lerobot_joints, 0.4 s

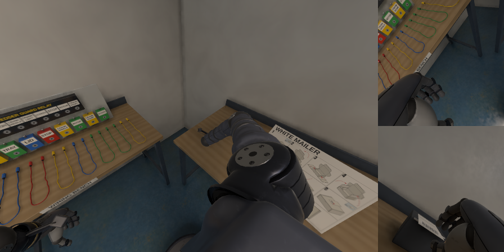R joints 48 59 -111 59 20 -94 150, 337 -744 889, -16 -79 -60, -12 -58 80, 26, tips 15 26 124, 21 67 125, 4 67 125, -13 67 121, -27 70 109. L joints 42 44 -56 118 47 -84 35, 450 150 977, -24 11 -97, -88 41 26, 42, tips 15 -18 124, 21 -75 125, 4 -75 125, -13 -76 121, -28 -78 109. Torso joints 816. Base. Head -49 43. Camera 106 -62 1533, 48 -55 -68, -75 -66 0
{"right_j1.pos": 48.1, "right_j2.pos": 58.9, "right_j3.pos": -110.6, "right_j4.pos": 58.8, "right_j5.pos": 19.8, "right_j6.pos": -94.4, "right_j7.pos": 149.7, "right_grip.pos": 27, "right_thumb_x.pos": 14.5, "right_thumb_y.pos": 26.3, "right_thumb_z.pos": 124.1, "right_index_x.pos": 21.0, "right_index_y.pos": 66.6, "right_index_z.pos": 125.3, "right_middle_x.pos": 4.2, "right_middle_y.pos": 67.1, "right_middle_z.pos": 125.5, "right_ring_x.pos": -12.7, "right_ring_y.pos": 66.9, "right_ring_z.pos": 121.4, "right_little_x.pos": -27.2, "right_little_y.pos": 69.8, "right_little_z.pos": 109.0, "left_j1.pos": 41.8, "left_j2.pos": 44.1, "left_j3.pos": -55.6, "left_j4.pos": 118.0, "left_j5.pos": 47.0, "left_j6.pos": -83.7, "left_j7.pos": 34.8, "left_grip.pos": 43, "left_thumb_x.pos": 15.3, "left_thumb_y.pos": -18.5, "left_thumb_z.pos": 124.4, "left_index_x.pos": 20.7, "left_index_y.pos": -75.2, "left_index_z.pos": 125.1, "left_middle_x.pos": 4.1, "left_middle_y.pos": -75.2, "left_middle_z.pos": 125.1, "left_ring_x.pos": -12.6, "left_ring_y.pos": -76.0, "left_ring_z.pos": 121.4, "left_little_x.pos": -27.7, "left_little_y.pos": -77.5, "left_little_z.pos": 109.0, "t1.pos": 816.0, "forward.pos": 0.0, "left.pos": 0.0, "turn_left.pos": 0.0, "pan.pos": -48.7, "tilt.pos": 42.9}

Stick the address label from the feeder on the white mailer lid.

{"right_j1.pos": 42.3, "right_j2.pos": 51.3, "right_j3.pos": -110.8, "right_j4.pos": 40.7, "right_j5.pos": 19.5, "right_j6.pos": -89.5, "right_j7.pos": 149.8, "right_grip.pos": 25, "right_thumb_x.pos": 14.5, "right_thumb_y.pos": 27.9, "right_thumb_z.pos": 124.1, "right_index_x.pos": 21.0, "right_index_y.pos": 64.6, "right_index_z.pos": 125.3, "right_middle_x.pos": 4.2, "right_middle_y.pos": 64.5, "right_middle_z.pos": 125.5, "right_ring_x.pos": -12.7, "right_ring_y.pos": 64.9, "right_ring_z.pos": 121.4, "right_little_x.pos": -27.1, "right_little_y.pos": 67.8, "right_little_z.pos": 109.0, "left_j1.pos": 41.8, "left_j2.pos": 44.1, "left_j3.pos": -55.6, "left_j4.pos": 118.0, "left_j5.pos": 47.1, "left_j6.pos": -83.7, "left_j7.pos": 34.8, "left_grip.pos": 43, "left_thumb_x.pos": 15.4, "left_thumb_y.pos": -18.8, "left_thumb_z.pos": 124.5, "left_index_x.pos": 20.7, "left_index_y.pos": -75.5, "left_index_z.pos": 124.9, "left_middle_x.pos": 4.1, "left_middle_y.pos": -75.0, "left_middle_z.pos": 124.9, "left_ring_x.pos": -12.6, "left_ring_y.pos": -76.4, "left_ring_z.pos": 121.4, "left_little_x.pos": -27.7, "left_little_y.pos": -77.3, "left_little_z.pos": 109.0, "t1.pos": 816.0, "forward.pos": -0.1, "left.pos": 0.0, "turn_left.pos": 0.0, "pan.pos": -48.7, "tilt.pos": 42.9}
